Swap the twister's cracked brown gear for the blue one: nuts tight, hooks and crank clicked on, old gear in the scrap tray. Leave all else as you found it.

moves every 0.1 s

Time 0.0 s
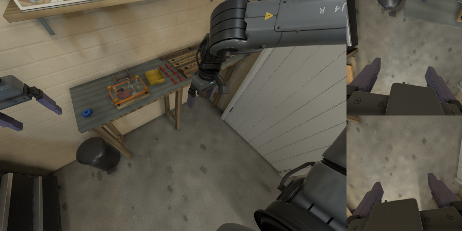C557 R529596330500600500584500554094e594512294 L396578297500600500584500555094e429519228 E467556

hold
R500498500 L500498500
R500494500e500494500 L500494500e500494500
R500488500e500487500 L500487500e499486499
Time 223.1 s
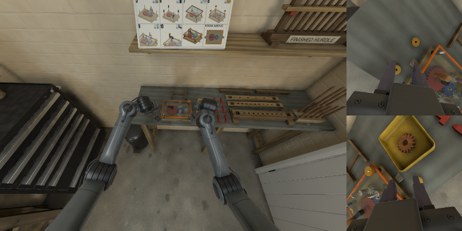C556 R543660365501587550575532442036e554637253 L465659367502586551588475540035e430628263 E500556

R489500503500498500500 L490500497500498500500 B499502490
R492499503 L491500498500498500500 B499502492
R494500502500499500500 L493500499 B500501494
R495500501500499500500 L496500499500499500500 B500501496
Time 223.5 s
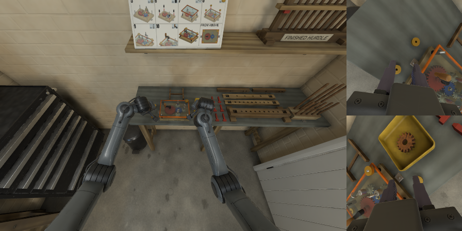C556 R540660366500587550576532444036e552636254 L462659366501586551587474542035e429629262 E500556

R498500501 L498500500
hold
hold
hold
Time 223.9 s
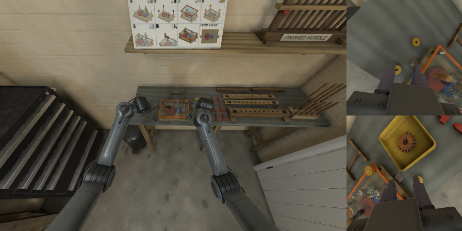C556 R539660366500587550577532444036e552636254 L461659366501586551587474542035e428629262 E500556

hold
R503512496483488495500 L501511499483485495500e533487515
R506524492467476491500 L505523496467471490500e554471527
R507521495468471492500 L513524494468468489500e542464527
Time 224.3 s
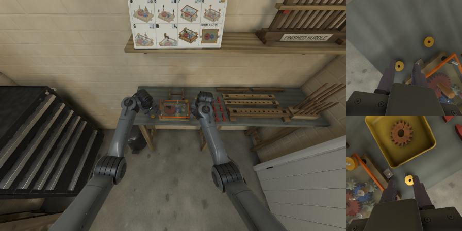C556 R541666364500598522590509457036e552629262 L463665366500597523569484571035e440623267 E500556

R502523493474469495500 L506524491474466494500e521462524
R498525492482473497500 L500525492481469497500e512468519
R500522497492482499500 L501522497492478499500e507483510
R501517499498490500480 L500518499498487500480e504496501
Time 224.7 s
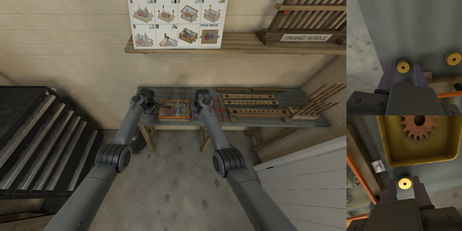C556 R541676362500600500599500490036e551615272 L463676363500600500535500594035e447610275 E500556

R500510498 L500510499500494500500e501501499
Le499500500
hold
hold
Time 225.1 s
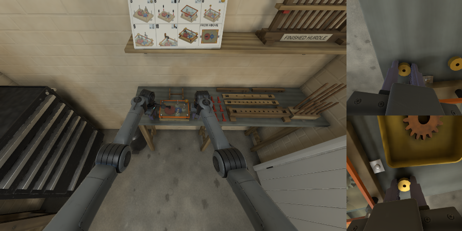C556 R541677362500600500600500491024e552615272 L464677363500600500532500595025e447610276 E500556

hold
R500496500500490500500 L500497500500495500500
R500489500500469500500 L500491500500486500500
R501483501500454500500 L501485500500477500500
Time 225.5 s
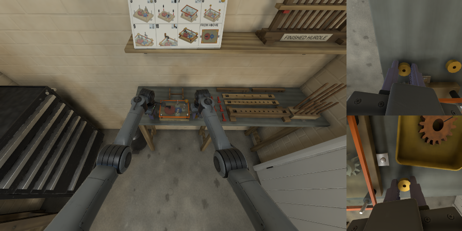C556 R541674362500600500598500522024e552615272 L464674363500600501518499598025e447611275 E500556

R501482501500449500500 L501482500500472500500
R500481500499448500500 L500481500500470500500
R499481500499449500500 L499481500500469500500
R499482500500449501500 L500481500500469500500
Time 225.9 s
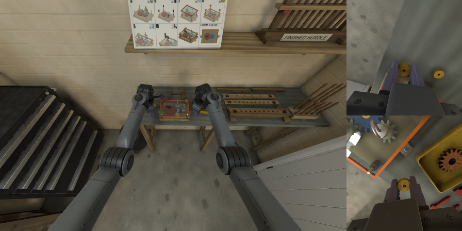C556 R541666362500600500553500585024e555613274 L463666363500600501472499596025e449613273 E500556

R499484499500448501500 L502483499500469500500
R497486499500448500500 L504485499500469500500
R494488499500448500500 L507487499499469500500
R491490499499449500500 L509490499499469500500
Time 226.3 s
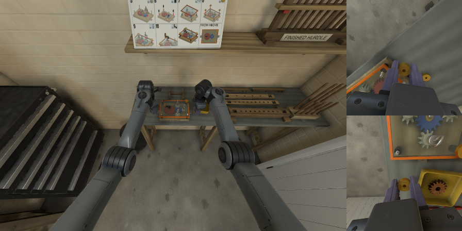C556 R539660362500600500476500597024e556608277 L466659363501600500431500572025e451612273 E500556

R489493499499449500500 L511494498500469501500
R487496498500449500500 L514496497500469501500
R485498497500448500500 L517498496500469500500
R483500497500448500500 L518500496500470500500
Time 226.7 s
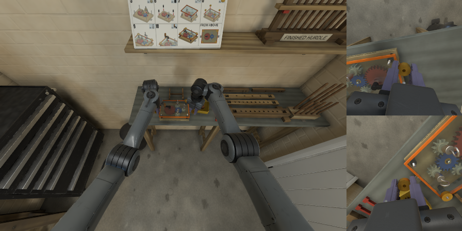C556 R533659361501600500414501551024e555598281 L472658361500600500405500532025e456610274 E500556

R482501497500449501500 L518501497500470500500e516487503
R482501497499449501500 L517501497500473500500e517483504
R483500497500450500500 L514500497500478500500e515483503
R486500498500460500500 L509500498500485501500e511486502
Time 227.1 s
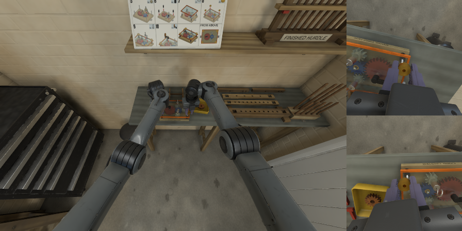C556 R525659359500600500402500478024e552591282 L479659360500600501400500494025e462604275 E500556

R493501498500480500500 L504500499500493501500e506493501
L501500500
hold
hold
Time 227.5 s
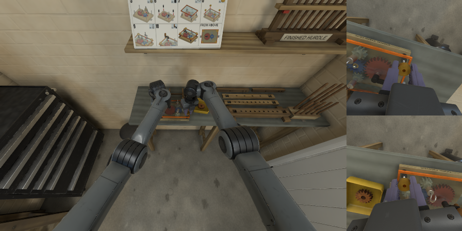C556 R524659359500600500405500468024e551591282 L480659360499600501400500491025e464602275 E500556

R500501501 L500502500500500499500
R500503501 L501504500
R500506501 L501506500
R500508500 L501507500
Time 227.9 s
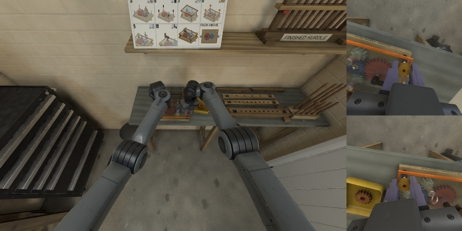C556 R525661359500600500405500468024e551591282 L480661360500600501400500491024e464603275 E500556

L500505500
R500503500
R500500501 L500500501
hold
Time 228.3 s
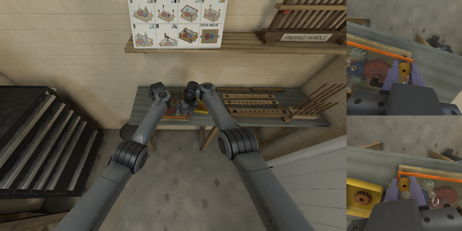C556 R524662359500600500405500469024e551592282 L480662360500600500400500491024e464603275 E500556

hold
R500504500 L500504500
R500508500500504500500 L500507500500504500500
R500506500500525500500 L500506500500525500500
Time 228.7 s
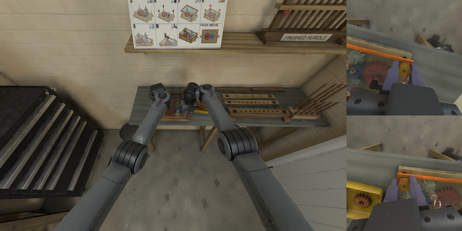C556 R524664359500600500403500476024e551592282 L480664360500600500400500498024e464603275 E500556

R500501500500547500500e500514496 L500502501500547500500
R500501501500557500500 L500500501500557500500
R500501501500559500500 L500500501501559500500
R500501501501560500500e496526490 L500500501501560500500
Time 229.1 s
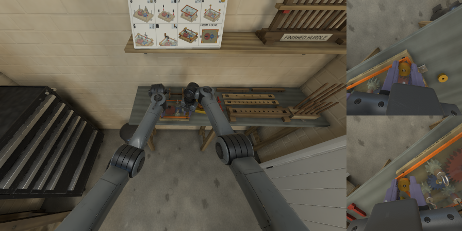C556 R525664359500600500418500557024e551599280 L480664360500600500433500574024e461609273 E500556

R500501500501560500500 L500500501500560500500
R500501501500560500500 L500501501500559500500
R500501501500560500500 L500501501501558500500
R500501501501560500500 L500501501501559500500
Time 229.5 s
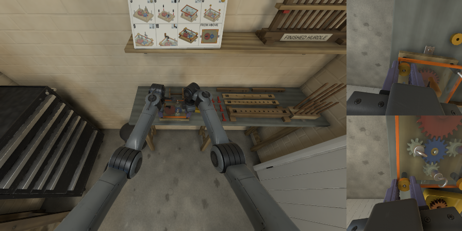C556 R525664359500600500493500600024e548609275 L480664360500600500517500599024e458612272 E500556

R500501501501559500500 L500501501500559500500
R500501501500559500500 L500501501500558500500
R500501501500560500500 L500501501501558499500e493492506
R499501501501560500500 L500501501500559499500
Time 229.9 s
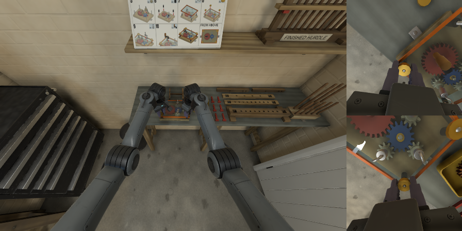C556 R525664359500600500574500567024e546614272 L480664360500600500587500548024e455611274 E500556

R499501501500560500500 L500501501500559500500
R500501501500559500500 L500501501501559500500
R500501501500559499500 L500501501501558500500
R500501501500560500500 L500501501500558500500
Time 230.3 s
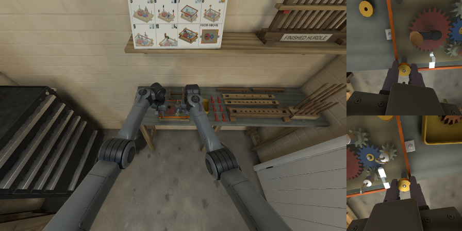C556 R525664359500600499599500485024e544614271 L480664360500600500592500462024e452603278 E500556

R499501501501560500500 L500501501500559500500
R500501501501560499500 L500501501501559500500
R500501501500560500500 L500501500501559500500
R500501501500559500500 L500501501500558500500e500493502
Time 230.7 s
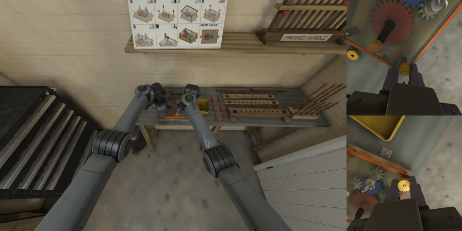C556 R524664359500600500549500413024e541610273 L480664360500600500527500404024e451594281 E500556

R500501501500559500500 L500501501500558500500
R500501501500560500500 L500501501501559500500e500501500
R500501501500560499500 L500501500501559500500e500501500
R500501501500560500500 L500501500501559500500e500501500
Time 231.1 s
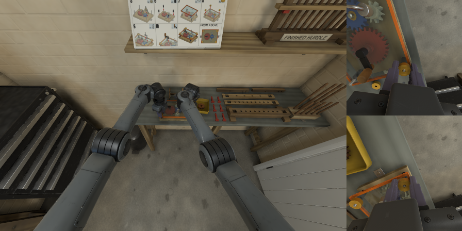C556 R524664359500600500463500407024e536601276 L480664360500600500442500418024e451593282 E500556

R500501501500559500500 L500501501500559500500e500504499
R500501501500559500500 L500501501500559500500
R500501501500560500500 L500501501501559500500e499503499
R500501501500560499500e499495501 L500501500501559500500e499502499
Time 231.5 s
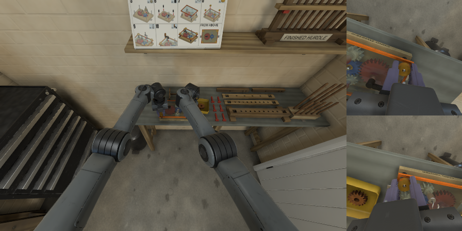C556 R524664359500600500404500472024e535594278 L480664360500600500400500495024e451593282 E500556

R500501500500556499511 L500501500500556500511e500503499
R500501501500541500500 L500501500500540500500
R500501501500524500500 L500501501500523500500
R500501501501511500500 L500501501500511500500
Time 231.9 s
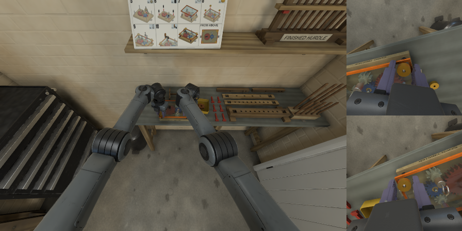C556 R525665359500600500403500524035e535592278 L480664360500600500411500546035e451593282 E500556

hold
R499500500500501500500
hold
hold
hold
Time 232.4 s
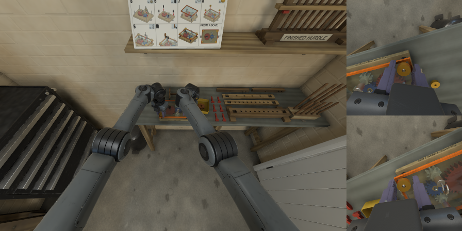C556 R524665359500600500403500526035e535592278 L480664360500600500412500547035e451592282 E500556

R500500500500475500500 L500500500500475500500e499511497
R500500499500450500500 L500500500500450500500
R501501499500442500500 L500501499500442500500
R500500500500441500500 L500500500500441500500
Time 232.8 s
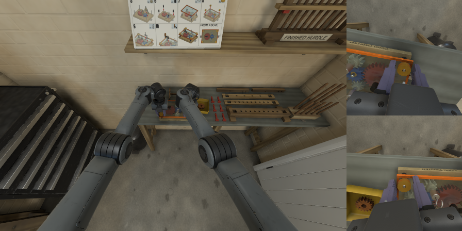C556 R525664359500600500406500467035e535595277 L480664360500600500401500489035e451598280 E500556

R500500500500441500500e504518495 L500500500500441500500
R500500500500441500500 L500500500500441500500
R500501499500441500500 L501501499500441500500
R500500500500441500500 L501500500500441500500
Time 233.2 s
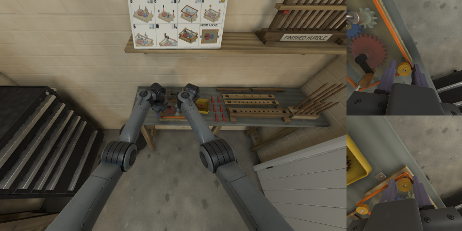C556 R524664359500600500467500406035e537603275 L480664360500600500447500415035e454607276 E500556

R500500500500441500500 L500500500500442500500
R500500500500441501500 L500500500500442500500
R500501500499441501500 L500500500500442500500
R501500500500442500500 L500500500500441500500
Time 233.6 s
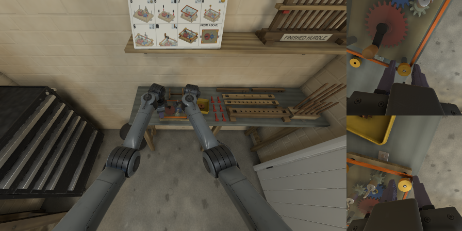C556 R524665359500600500554500416035e541611273 L480664360501600500533500406035e456612273 E500556

R500500500500442500500 L500500500500441500500
R500500500500442500500 L500501500499442500500
R500500500500442501500 L500500500499442500500
R500500501500441501500 L500499501500442501500
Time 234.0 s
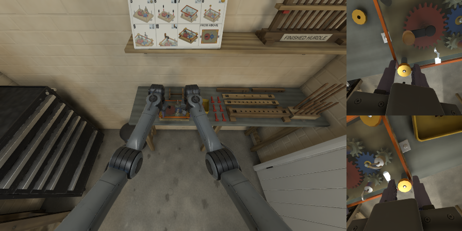C556 R524664359500600500599500489035e544615271 L480664360501600500595499467035e458612272 E500556

R500501500500441500500 L500501500500442501500e510488504
R500500500500442500500 L500500500500441500500
R500499500500442500500 L500499500500441500500
R500500500500442500500 L500499500500442500500
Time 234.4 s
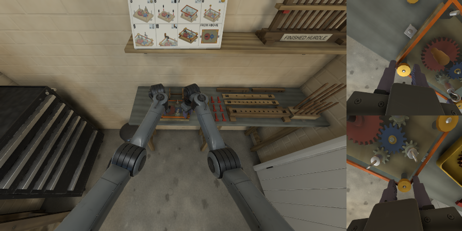C556 R524664359500600500570500571035e546614272 L480664360501600500584499554035e463606274 E500556

R500500501500441500500 L500500500500442500500
R500500500499441500500 L500500500499442500500
R500499500499442500500 L500500501499441500500
R499500500500442501500 L500500500500441500500
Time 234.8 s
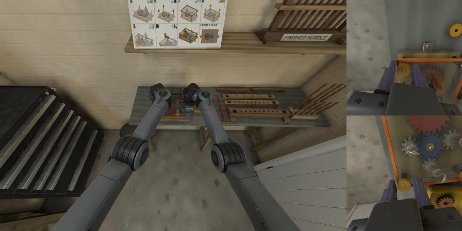C556 R524664359501600500488500599035e549607276 L480664360501600500511500599035e466596277 E500556

R500500500500442501500 L500500499500442500500e502494501
R501500500500441500500 L500500500499442500500e500497501
R500499500500441500500 L500500501500441500500e500500500
R500500500500442500500 L499499501500441500500e500500500
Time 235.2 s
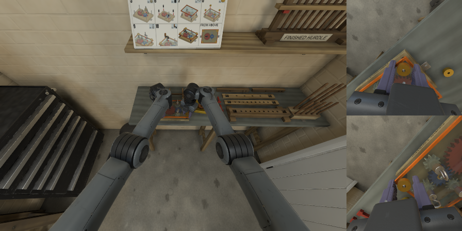C556 R524664359500600500415500552035e551598280 L480664360501600500429500571035e467594277 E500556

R500500500500442500500 L500500500500441500500e500500500
R500500500500444500480 L500500500499444500480
R500499500500459500500e499493502 L500500500500459500500
R500500500500477500500 L500500500500476500500
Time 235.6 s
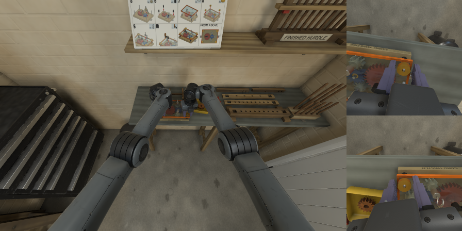C556 R524664359500600500403500477028e551592282 L480664360501600501400501500035e467592278 E500556

R500501500500490500500 L501501499500490500500
hold
hold
hold
hold
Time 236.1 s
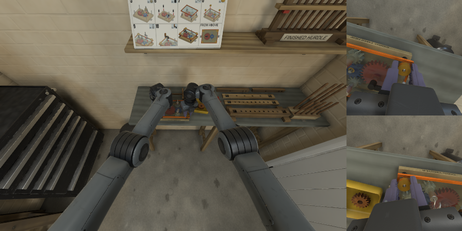C556 R524664359500600500405500468026e551592282 L480664360501600501400501491026e467592278 E500556

R500501500500525500500 L500500500500525500500
R500501500500550500500e501512496 L500500500500550501500e499510498
R500501500500559500500 L500500500500558501500
R500501500500560500500 L499500500500558500500
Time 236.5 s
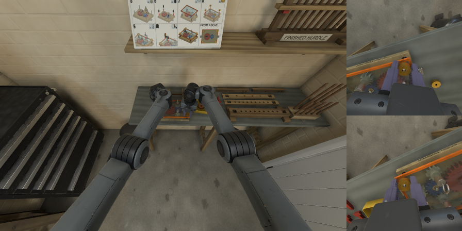C556 R525664359500600500407500537026e551596281 L480664360500600500418500558025e466595277 E500556

R499501500500560500500e497522492 L499500500500559500500e495520495
R499501500500560500500 L499500500500559500500
R499501500500560500500 L499500500500559500500
R499501500500560500500 L499500500500559500500
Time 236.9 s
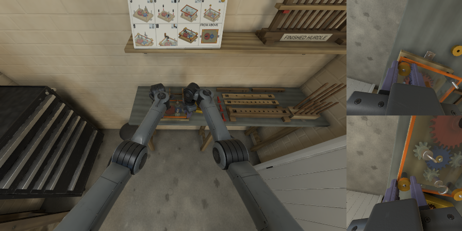C556 R525664359500600500471500596026e550605277 L480664360500600500494500600025e464604275 E500556

R499501500500560500500 L499500501501559500500
R499501501500560500500 L499500501501559500500
R499501501500559500500 L499500501500559500500
R499501501501560500500 L499500501500559500500
